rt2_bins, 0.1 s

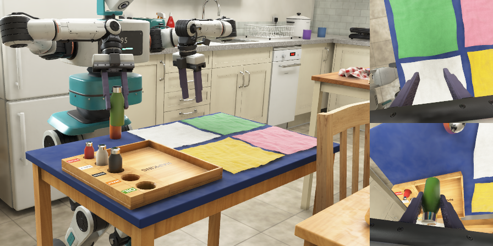R 414 -207 155, 45 -20 -87, 41 91 0, 44. L 383 153 134, 1 17 -98, 100 -2 0, 64. Base. Camera 1566 -1006 480, -70 67 -26, 68 73 3

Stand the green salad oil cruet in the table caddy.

0 137 124 129 128 128 128 178 128 128 128 128 128 128 128 128 128 128
